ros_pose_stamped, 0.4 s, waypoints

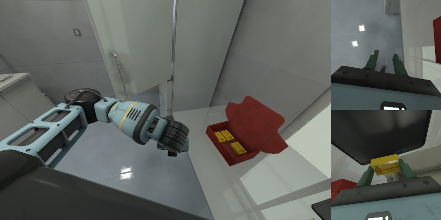R 257 -612 73, -9 43 -90, -96 -27 -4, 68. L 387 56 145, 39 6 -92, 14 -99 -1, 41. Base. Head 14 40. Camera 118 21 594, 74 19 -65, 24 -97 0
right_pose: {position: {x: 0.2573, y: -0.6125, z: 0.0733}, orientation: {x: -0.780, y: 0.585, z: 0.167, w: 0.149}}
right_gripper: {position: 0.0684}
left_pose: {position: {x: 0.3867, y: 0.0561, z: 0.1447}, orientation: {x: -0.977, y: -0.069, z: -0.199, w: 0.018}}
left_gripper: {position: 0.0409}
base: {forward: 0.0000, left: 0.0000, turn_left: 0.000}
head: {pan: 0.246, tilt: 0.705}

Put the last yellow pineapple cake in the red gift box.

right_pose: {position: {x: 0.3404, y: -0.5004, z: 0.1364}, orientation: {x: -0.772, y: 0.521, z: 0.262, w: 0.253}}
right_gripper: {position: 0.0672}
left_pose: {position: {x: 0.3873, y: 0.0559, z: 0.1445}, orientation: {x: -0.977, y: -0.069, z: -0.199, w: 0.018}}
base: {forward: 0.0002, left: 0.0000, turn_left: 0.000}
head: {pan: 0.247, tilt: 0.705}
